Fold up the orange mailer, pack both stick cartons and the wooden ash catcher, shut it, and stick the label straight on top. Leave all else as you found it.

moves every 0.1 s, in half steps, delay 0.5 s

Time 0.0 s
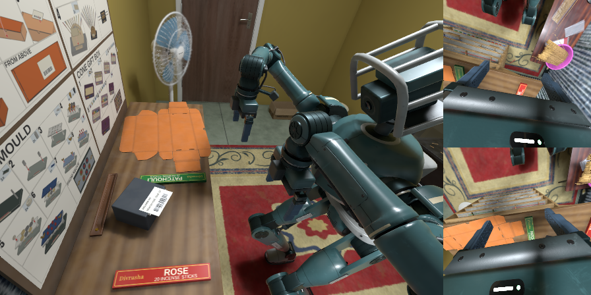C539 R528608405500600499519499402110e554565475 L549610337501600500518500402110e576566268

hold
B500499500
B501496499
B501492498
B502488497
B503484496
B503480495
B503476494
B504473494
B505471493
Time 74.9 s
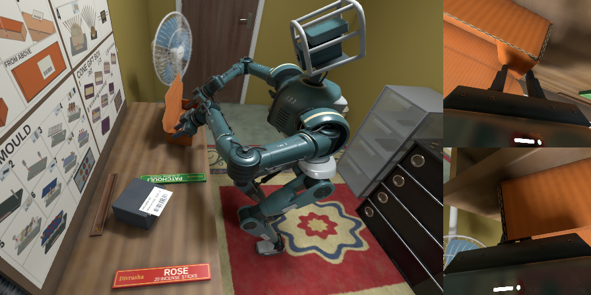C539 R470655516430572506493501400009e550610576 L466647444433572519495521402038e526604362

L497496488498498499494
L496492489
L497494490497498498494
L494492491
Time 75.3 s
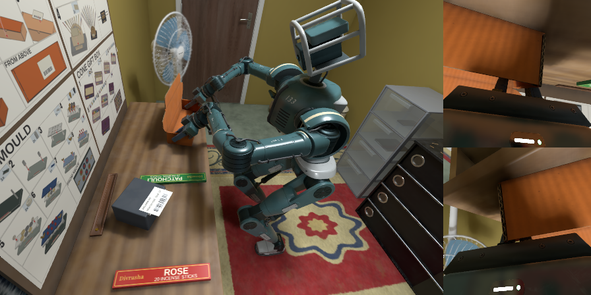C539 R470655516430572505493501400009e550610576 L466653443430571504495500400029e523604369

L494492491
L496490489498496499494
L496490489
hold
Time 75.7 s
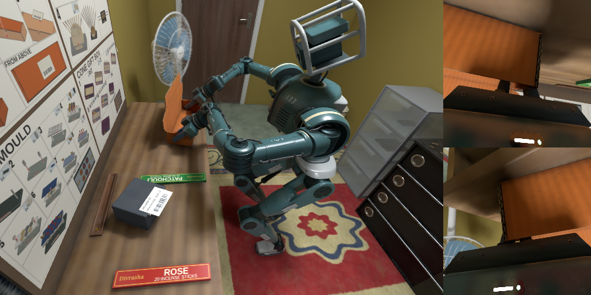C539 R470655515430572504493500400009e550609575 L466652442430571505494501400023e523603367

L496496492497498500494
hold
hold
hold
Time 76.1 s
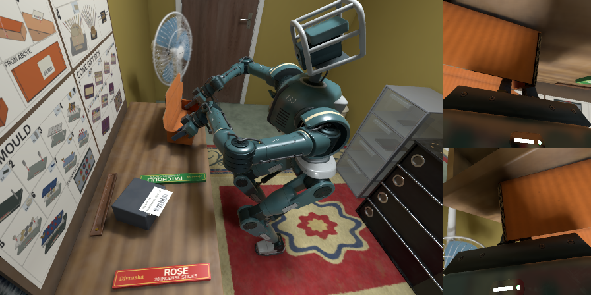C539 R470655515430572504493499400009e550609575 L466650442430572505494501400018e523602367

L496498495497498500495
hold
L495496496
L495496496
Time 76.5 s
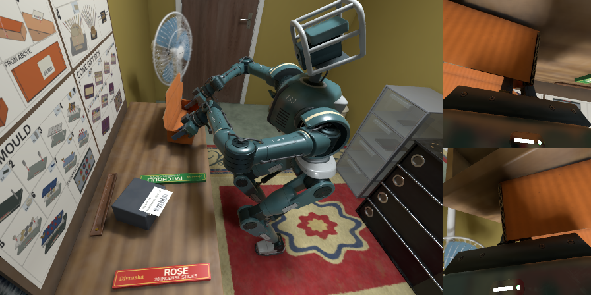C539 R470655515430572504494499400009e550609576 L466649441430572505494501400015e523602366

L495496496498498499496
L498498496498498499504
hold
L497500498500500500504
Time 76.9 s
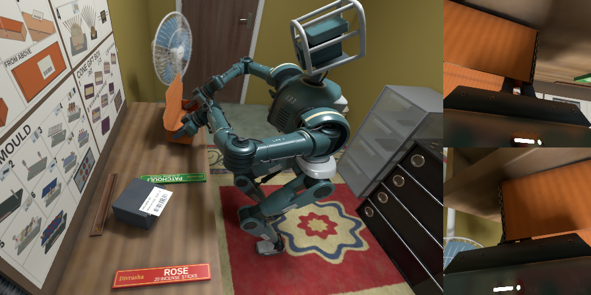C539 R470655515430572503494499400009e550609576 L466649441430572504495500400013e523601366

hold
L497498498500498500500
R504520505
hold
